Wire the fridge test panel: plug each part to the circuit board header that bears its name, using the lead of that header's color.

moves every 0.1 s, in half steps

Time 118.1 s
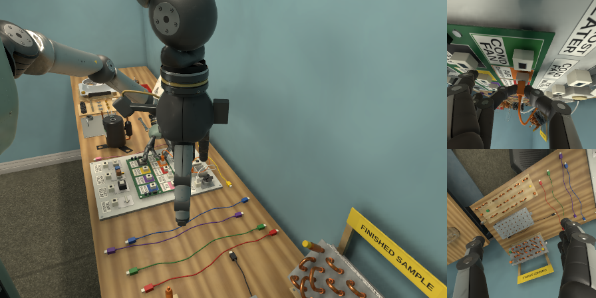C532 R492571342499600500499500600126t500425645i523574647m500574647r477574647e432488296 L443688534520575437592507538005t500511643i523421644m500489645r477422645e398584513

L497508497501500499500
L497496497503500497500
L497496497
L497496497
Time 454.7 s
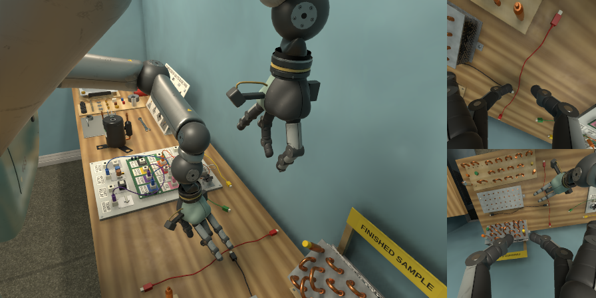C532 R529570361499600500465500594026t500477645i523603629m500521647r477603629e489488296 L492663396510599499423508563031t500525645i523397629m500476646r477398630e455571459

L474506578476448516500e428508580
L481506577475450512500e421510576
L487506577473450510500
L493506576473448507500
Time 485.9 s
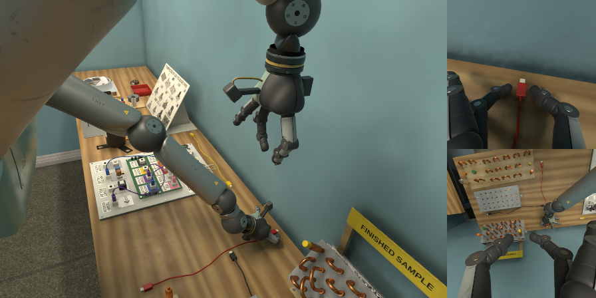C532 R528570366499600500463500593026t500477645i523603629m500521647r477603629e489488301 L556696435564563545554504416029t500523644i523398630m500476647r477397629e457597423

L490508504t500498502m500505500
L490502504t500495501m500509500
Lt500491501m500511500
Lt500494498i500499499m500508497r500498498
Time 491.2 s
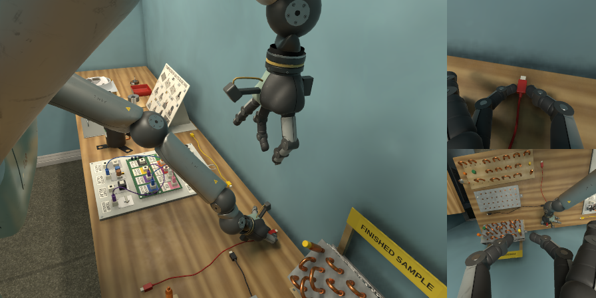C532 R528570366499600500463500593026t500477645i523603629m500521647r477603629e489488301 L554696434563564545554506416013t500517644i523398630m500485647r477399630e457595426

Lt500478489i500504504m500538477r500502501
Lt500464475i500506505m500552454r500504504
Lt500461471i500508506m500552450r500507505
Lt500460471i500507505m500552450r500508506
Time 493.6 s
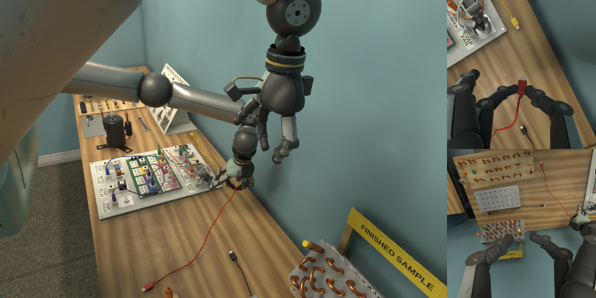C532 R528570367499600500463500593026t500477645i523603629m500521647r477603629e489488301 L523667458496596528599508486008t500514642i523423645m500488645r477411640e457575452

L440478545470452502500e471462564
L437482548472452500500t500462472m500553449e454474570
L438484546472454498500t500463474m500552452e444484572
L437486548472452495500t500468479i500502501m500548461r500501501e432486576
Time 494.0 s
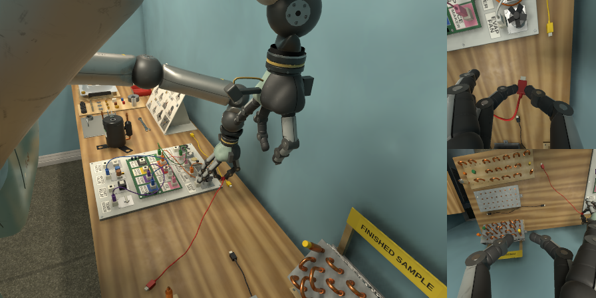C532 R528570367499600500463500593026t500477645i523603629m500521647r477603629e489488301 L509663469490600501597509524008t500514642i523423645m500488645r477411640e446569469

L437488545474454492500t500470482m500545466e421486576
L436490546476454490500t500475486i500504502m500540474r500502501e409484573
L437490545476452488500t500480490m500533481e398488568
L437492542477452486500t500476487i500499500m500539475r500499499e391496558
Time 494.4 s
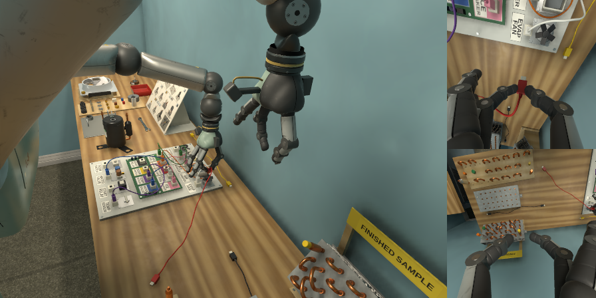C532 R528570367499600500463500593026t500477645i523603629m500521647r477603629e489488301 L496661479501598481583509555009t500514642i523426647m500487646r477416643e426565486

L436494543480452483500t500480490i500499499m500534480e376508550
R499500496 L436496543481452482500t500476487i500498499m500540474r500495497e370510539
L436498543483452480500t500472484i500498499m500544468e375510529
L437498542484452479500t500468480m500548461
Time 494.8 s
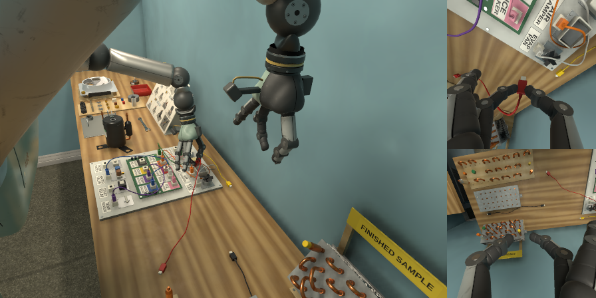C532 R528570367499600500463500593026t500477645i523603629m500521647r477603629e489488301 L484661488520594473562509578008t500514642i523425646m500487646r477416643e397567496

L436500541487452479500t500472484m500544468
L437502539490452479500t500468480m500548461
L437506539491452478500t500465476m500552454
L437508539495450476500t500462472i500499500m500554447
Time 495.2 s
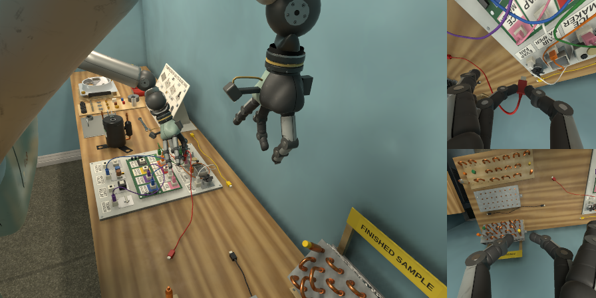C532 R528570367499600500463500593026t500477645i523603629m500521647r477603629e489488301 L471661497544587476532509594008t500514642i523424646m500488646r477413641e371563496

L437512539497450477500
L436516541497450477500t500466477m500552454
L437520539500448480500t500463473m500555447
L437526539501448487500r500499499
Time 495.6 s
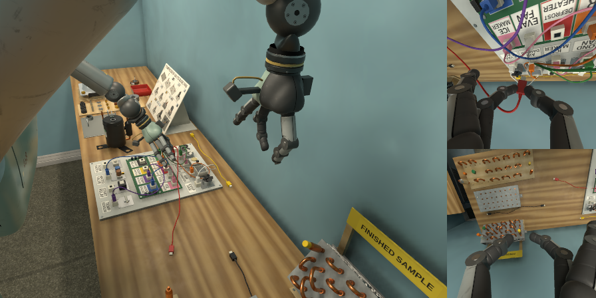C532 R528570367499600500463500593026t500477645i523603629m500521647r477603629e489488301 L456665508564577498492509599008t500513642i523423646m500487646r477413641e357555494

L440534539501448493500t500466478m500552454
L448544536501462496500t500470482i500502500m500548462r500500499
L459550527501478499500t500475486i500503501m500543470r500501500
L473544516500490500500t500480490i500504501m500537477r500499499
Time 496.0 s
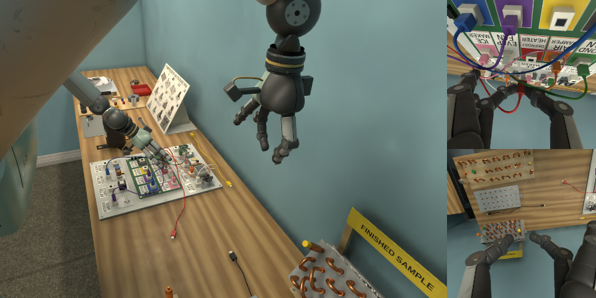C532 R528570367499600500463500593026t500477645i523603629m500521647r477603629e490488301 L445673516565575516466509593008t500513642i523424646m500487646r477416643e356557493

L487532507500496500500t500483493i500502501m500532482r500496498
L494518500i500499500r500494496
L497510497
L499504499
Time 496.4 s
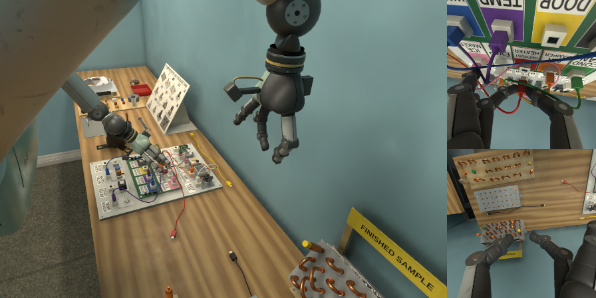C532 R528570367499600500463500593026t500477645i523603629m500521647r477603629e490488301 L443679518564575518463510592009t500515643i523424646m500488646r477417644e358560493

Lt500481491i500499499r500494496
hold
hold
hold
hold
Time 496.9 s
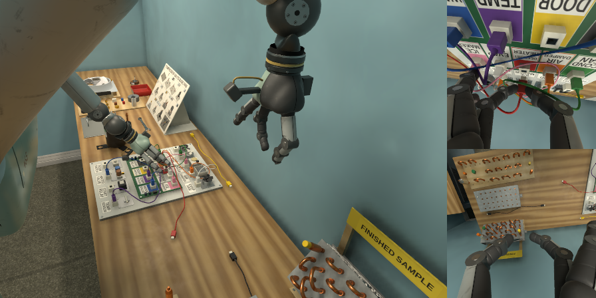C532 R528570367499600500463500593026t500477645i523603629m500521647r477603629e489488301 L443680518564575518463509592009t500515643i523423645m500488646r477416643e358561493

L500498494
hold
hold
L500496497
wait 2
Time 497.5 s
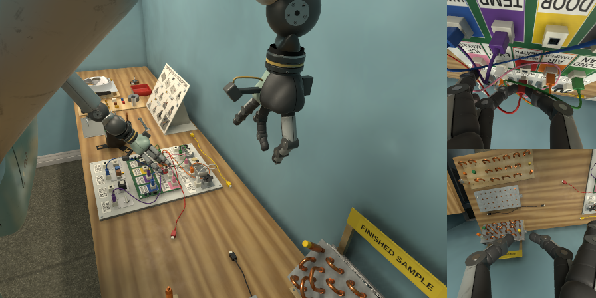C532 R528570367499600500463500593026t500477645i523603629m500521647r477603629e489488301 L443680517564575518463509592009t500515643i523423645m500488646r477416643e358561493

L499498499
hold
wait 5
L500504497497502509500
L501510499493502516500
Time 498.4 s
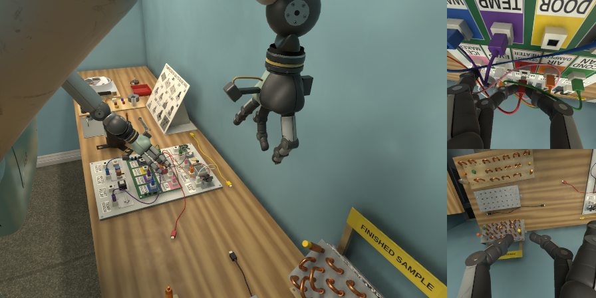C532 R528570367499600500463500593026t500477645i523603629m500521647r477603629e489488301 L443681517561577517463509593009t500515643i523423645m500488646r477416643e358561494

L509512503492502517500t500479490i500499500m500535479
L513512504492504517500t500481491m500532481
L518506507
L518502507499500504500
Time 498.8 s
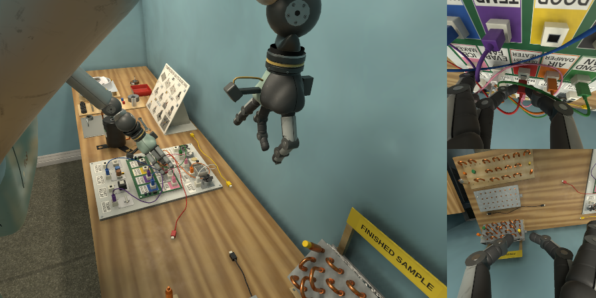C532 R528570367499600500463500593026t500477645i523603629m500521647r477603629e489488301 L446683519554583512464510593009t500515643i523422645m500488646r477416643e361563494

L511500503
L503500500
L499502499
L500504497
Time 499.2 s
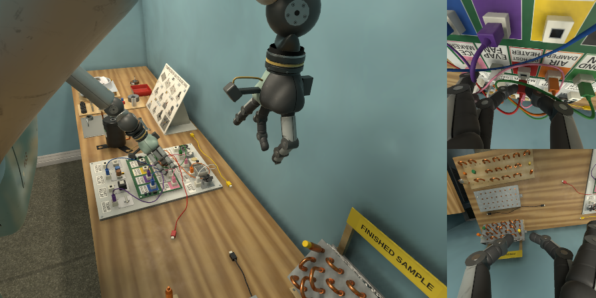C532 R528570367499600500463500593026t500477645i523603629m500521647r477603629e489488301 L447684520554583512463510593009t500515643i523422645m500488646r477416643e363564494

L500506497
L500506497
L497508497503500497500
L494510497503500494500t500477488m500538476
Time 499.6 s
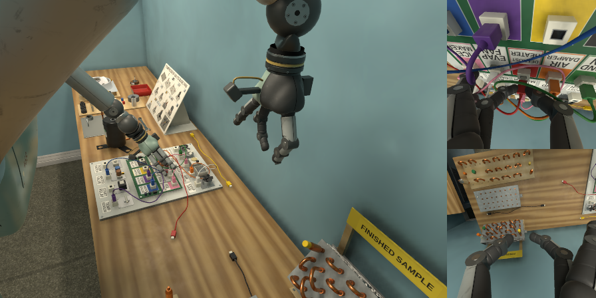C532 R528570367499600500463500593026t500477645i523603629m500521647r477603629e489488301 L448685520555582513464510593009t500514643i523422645m500488646r477416643e363565494

L493514496501500490500t500473485m500543469
L494516497500500486500t500469482m500547463
L493520499498500487500t500466478m500551456
L496520499498500493500t500463474m500553449
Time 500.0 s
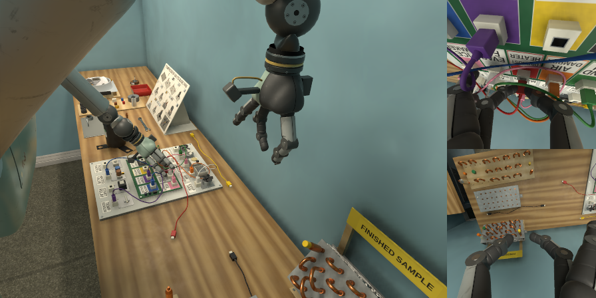C532 R528570366499600500463500593026t500477645i523603629m500521647r477603629e490488301 L447686520563577513465513593008t500513642i523422645m500487646r477416643e363567494

L494522497t500462473m500555446
L497524497500500500500t500463473
L497524497t500464474
hold
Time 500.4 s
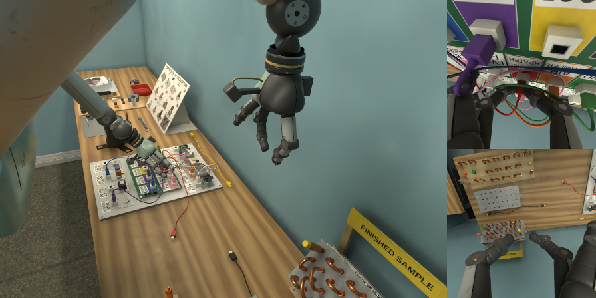C532 R528570366499600500463500593026t500477645i523603629m500521647r477603629e490488301 L447688520564576513465514593007t500511641i523422645m500486646r477416643e363569494

hold
hold
hold
L497504497
L499496496501500504500
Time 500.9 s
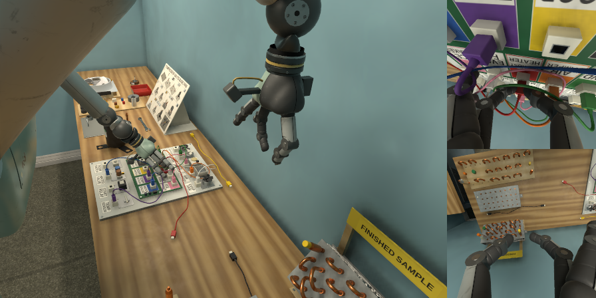C532 R528571367499600500463500593026t500477645i523603629m500521647r477603629e490488301 L447688520563576512465514593007t500512641i523422645m500486646r477416643e363568494

L500496497
hold
hold
hold
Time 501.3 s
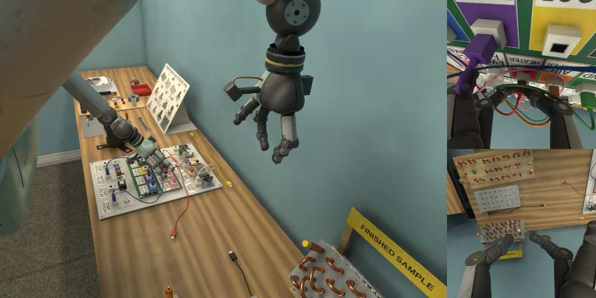C532 R528570367499600500463500593026t500477645i523603629m500521647r477603629e489488301 L447688519563577513465513593007t500512641i523422645m500486646r477416643e363568494

L499496499
hold
hold
Lt500495496i500487493m500530482r500490493
Lt500519500i500476485m500490498r500489493
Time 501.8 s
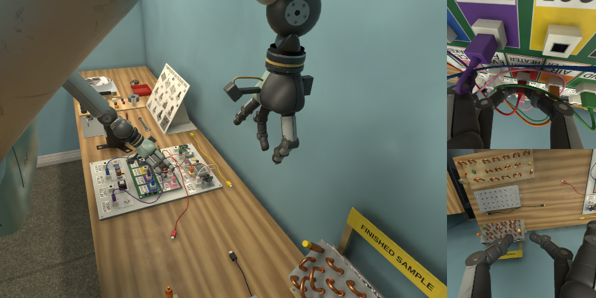C532 R528570367499600500463500593026t500477645i523603629m500521647r477603629e489488301 L447688519563577513465513593008t500513641i523420644m500487646r477415642e363568494

L499496499t500525498i500477484m500489497r500489492
Lt500526498m500488497r500489491
Lt500506500m500485500r500489490
Lt500493504m500494503
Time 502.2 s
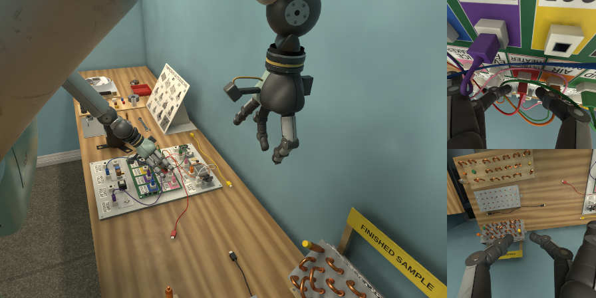C532 R528570367499600500463500593026t500477645i523603629m500521647r477603629e489488301 L447687519562577513465513593041t500532640i523401632m500473643r477400631e363567494

Lt500489504m500499503r500494495
Lm500504502
hold
Lm500502501
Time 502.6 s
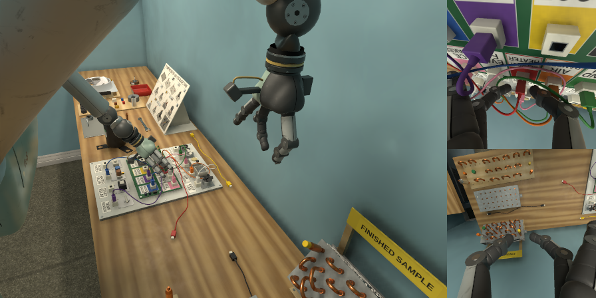C532 R528570367499600500463500593026t500477645i523603629m500521647r477603629e489488301 L447687520562577513465513593030t500523644i523401632m500475646r477396628e363567494

hold
hold
L490474496t500504501i500496496m500501500r500501501
L482446493
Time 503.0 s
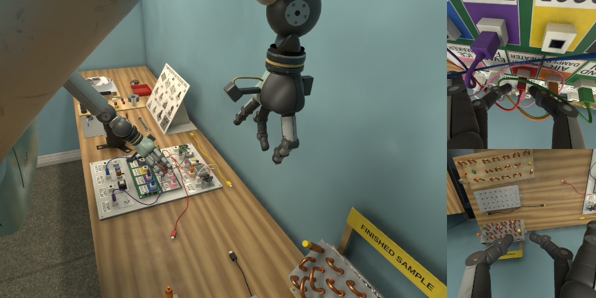C532 R528570367499600500463500593026t500477645i523603629m500521647r477603629e489488301 L446684519562577513465513593030t500523644i523401632m500475647r477396628e362566494

L474422492t500503501
L474412483499498501500
L490426462490486519500
L508446440482476536500
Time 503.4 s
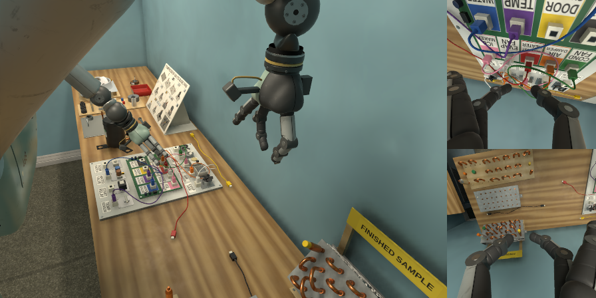C532 R527570367499600500463500593026t500477645i523603629m500521647r477603629e489488301 L442668514555583514457514589032t500525645i523401632m500476647r477397629e354552493

L521466423478472543500
L528478413475470543500
L531488410472468540500
L534492408469468540500e594564518
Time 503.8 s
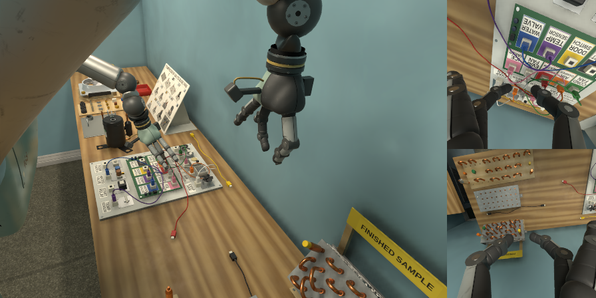C532 R528571367499600500463500593026t500477645i523603629m500521647r477603629e490488301 L448665496526597505434514574032t500525645i523401632m500476647r477397629e361557495

L534496405465468539500e609562514
L535498403465468536500
L537506399462466533500
L540510399459466530500
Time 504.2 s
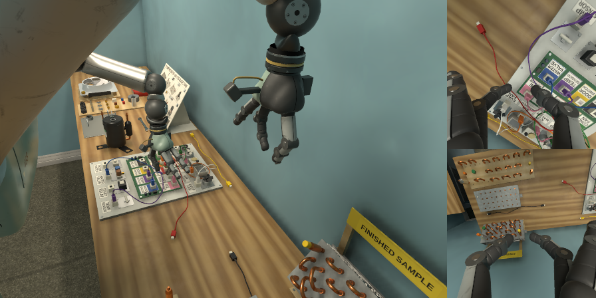C532 R528570367499600500463500593026t500477645i523603629m500521647r477603629e489488301 L454665477505599486417512555032t500525645i523401632m500476647r477397629e382569496

L537514402458468526500e592534489
L537518402457468525500e585518487
L535522406455468520500
L535528409455468518500
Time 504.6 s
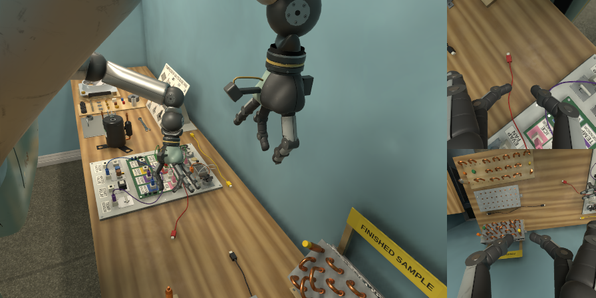C532 R528570367499600500463500593026t500477645i523603629m500521647r477603629e489488301 L463670454495587451404509526032t500525645i523401632m500476647r477397629e398575493

L531536413456468513500
L529542422458470509500
L522546437462474505500
L516546452469478503500
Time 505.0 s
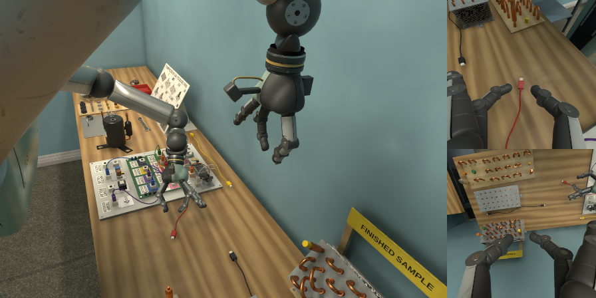C532 R528570367499600500463500593026t500477645i523603629m500521647r477603629e489488301 L469678440501571430400507506032t500525645i523401632m500476647r477397629e404587487

L509540470482486502500
L503528486492494500500
L500518494
L500510494
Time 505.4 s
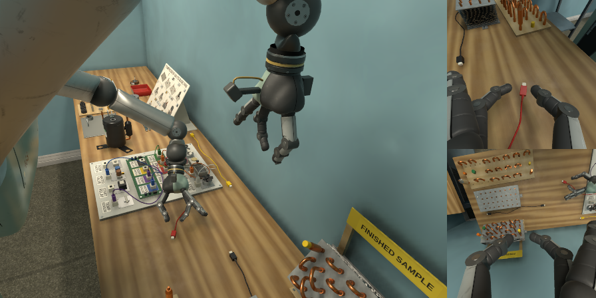C532 R528570367499600500463500593026t500477645i523603629m500521647r477603629e489488301 L470685436505564423400506499032t500525645i523401632m500476647r477397629e406593484

hold
L499500499
hold
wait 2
L497512494
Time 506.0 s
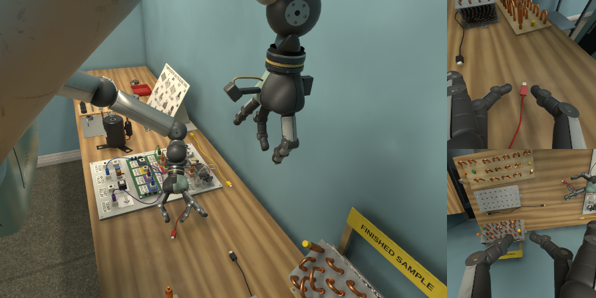C532 R528570367499600500463500593026t500477645i523603629m500521647r477603629e489488301 L470686436505564423400506499032t500525645i523401632m500476647r477397629e406593483

L496528490
L496536490
L496538490
L496532493
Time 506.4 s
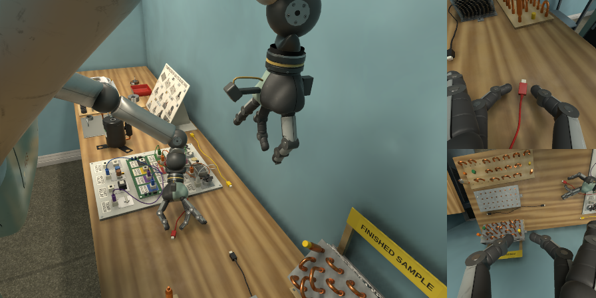C532 R528570367499600500463500593026t500477645i523603629m500521647r477603629e489488301 L469694434504564423400506499032t500525645i523401632m500476647r477397629e409597480

L499524496
L499518499
L500514497
L499508499
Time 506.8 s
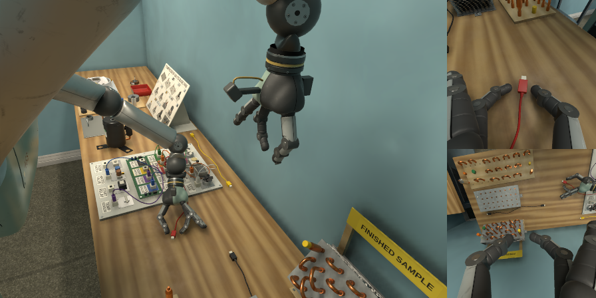C532 R528570367499600500463500593026t500477645i523603629m500521647r477603629e489488301 L469698434504564423400506499032t500525645i523401632m500476647r477397629e411599478

hold
hold
hold
L499504499
L499506499
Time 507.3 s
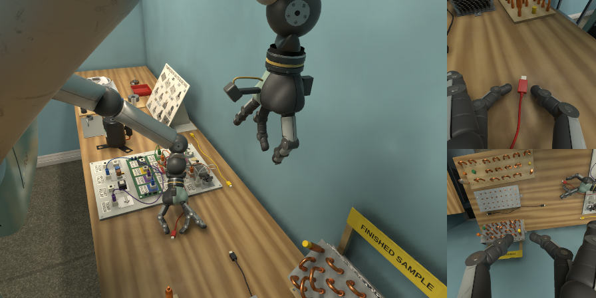C532 R528570367499600500463500593026t500477645i523603629m500521647r477603629e489488301 L469698434504564423400505499031t500525645i523401632m500476647r477397629e411599478

L499508499t500501501
hold
hold
hold
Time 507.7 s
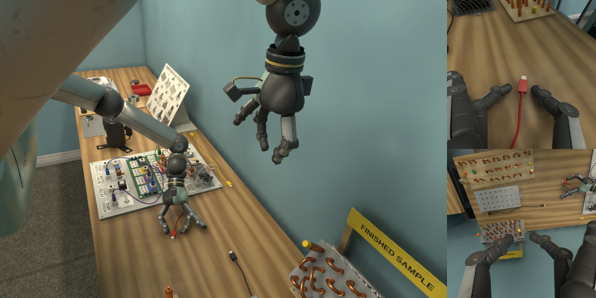C532 R528570366499600500463500593026t500477645i523603629m500521647r477603629e489488301 L470698434504564423400505499032t500525645i523401632m500476647r477397629e412599477

L499506499t500497500i500496497m500504500
L497504497t500493500m500507500
Lt500490500m500510500
Lt500496500m500502500
